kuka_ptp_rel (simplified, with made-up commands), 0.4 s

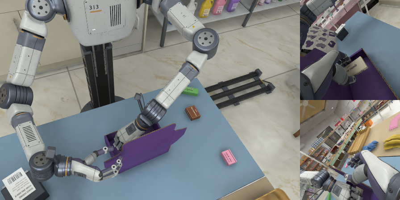R joints 37 35 -26 72 119 -61 11, 618 -153 1096, -29 95 -14, 96 28 -5, 30, tips 15 25 125, 21 69 125, 4 69 126, -13 69 121, -27 72 110. L joints 83 16 -113 82 109 -32 -36, 512 -67 922, 0 0 -100, -3 100 0, 40, tips 15 -19 125, 21 -74 126, 4 -74 125, -12 -73 122, -27 -71 109. Torso joints 803. Base. Camera 916 -237 1856, -49 31 -81, 42 90 9

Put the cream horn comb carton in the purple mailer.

R: PTP_REL {A1 0.08, A2 0.18, A3 -0.03, A4 0.45, A5 -0.07, A6 0.15, A7 0.46}
R: GRIP(29.7)
L: PTP_REL {A1 -8.51, A2 -3.33, A3 1.62, A4 -11.29, A5 2.91, A6 0.10, A7 -10.59}
L: GRIP(24.6)
SET_torso({t1 -2.5})
